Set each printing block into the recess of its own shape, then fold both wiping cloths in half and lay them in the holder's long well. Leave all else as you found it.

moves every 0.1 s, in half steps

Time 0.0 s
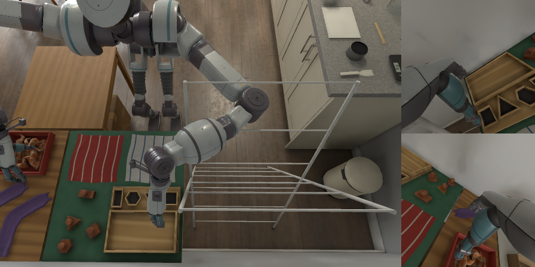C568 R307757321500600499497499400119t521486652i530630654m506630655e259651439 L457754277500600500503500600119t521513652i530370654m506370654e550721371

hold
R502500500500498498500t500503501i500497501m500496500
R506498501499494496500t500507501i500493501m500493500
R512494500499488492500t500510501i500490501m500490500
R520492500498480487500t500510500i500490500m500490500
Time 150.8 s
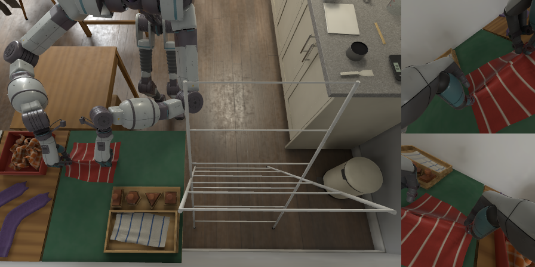C568 R337784331515599498496499400000t515549651i525563655m509556578e272746457 L385788335500600499504501600015t521466653i523417655m509446593e483778409

hold
hold
L500508500
L500518500e506502501
L500530500
L500534500
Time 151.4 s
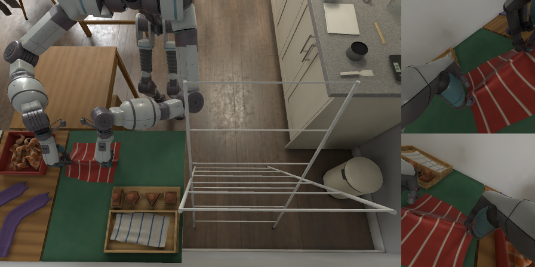C568 R337784331515599498496499400000t515549651i525563655m509556578e272746457 L385791335500600499504501600015t521467653i523417655m509446593e484779410

R500500500 L500534500
L500526500
L498520500
L500516500
L500510500
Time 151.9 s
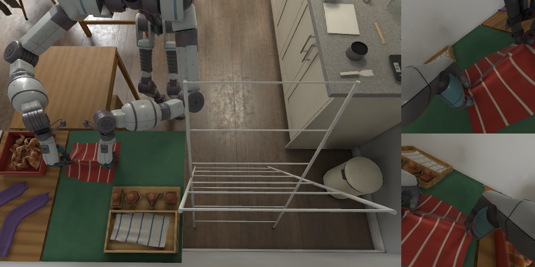C568 R337784331515599498496499400000t515549651i525563655m509556578e272746457 L385797335500600499504501600015t521467653i523417655m509446593e484781412

hold
Li500501500
hold
Lt501498500i500502500
L500506500t500495500i500505500
L500504498i500505500
Lt500495500i500506500
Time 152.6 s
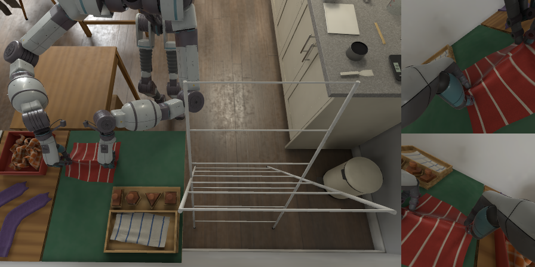C568 R337784331515599498496499400000t515549651i525563655m509556578e272746457 L385797335500600499504501600011t521465654i523421655m509446593e484782412

Lt501500500i501506500
Li501506500
L501506496i501506500
Li500506500
Li500506500
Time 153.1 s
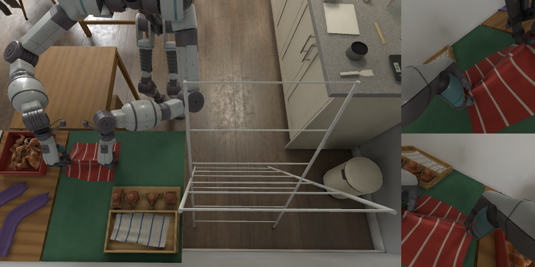C568 R337784331515599498496499400000t515549651i525563655m509556578e272746457 L385797335500600499504501600009t521467654i524430656m509446593e484781412

L500504498i501507499
Li501507498
Lt500495499i500502499
L500504498t501488498i501506498m500500498
Lt501481496i502512496m500501496
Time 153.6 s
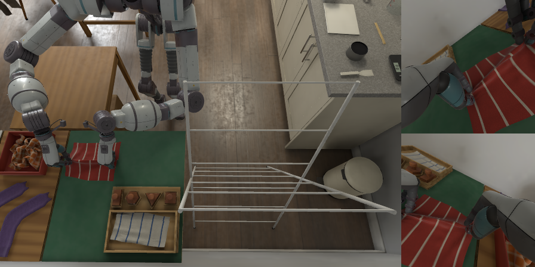C568 R337784331515599498496499400000t515549651i525563655m509556578e272746457 L385797335500600499504501600003t521464653i525437654m509446592e484781412

L500502498t502479494i503516494
Lt502482494i503515494m500500496
L500500500m500500496
Li501516493m500500496
Lt502484495m500500496
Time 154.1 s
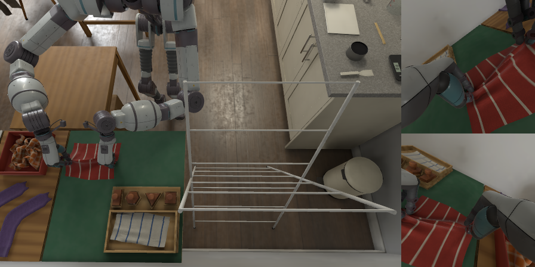C568 R337784331515599498496499400000t515549651i525563655m509556578e272746457 L385797334500600499504501600000t521458652i529440654m509446586e484781412

Lt502484495m500500496
Lm500500496
Li502516494m500500497
L500494500t503486496i501514494m500499498
L500484500i500514494m500499498
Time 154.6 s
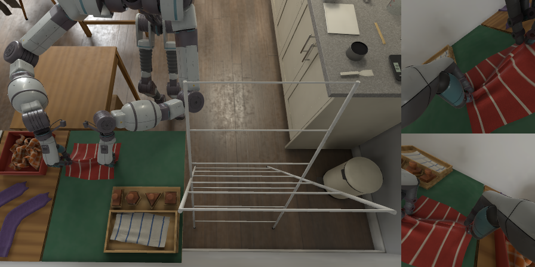C568 R337784331515599498496499400000t515549651i525563655m509556578e272746457 L385797334500600499504501600000t520458652i528440654m509446580e484781412

L500466500t503486497m500498498
L500454500i502513495e497478481
L500450500t504488497
L500458498
L500476500
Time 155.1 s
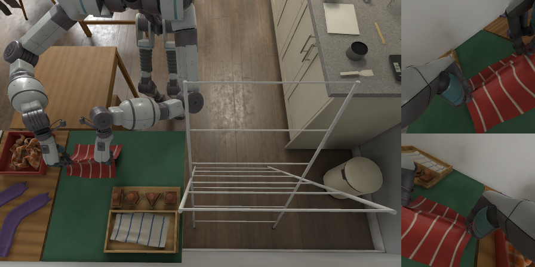C568 R337784331515599498496499400000t514549651i525563655m509556578e272746457 L385787334500600499503501600000t518457652i526439654m509444578e483777408

L500490500
Lt504488497i502513495
hold
hold
Li502512495e478522518
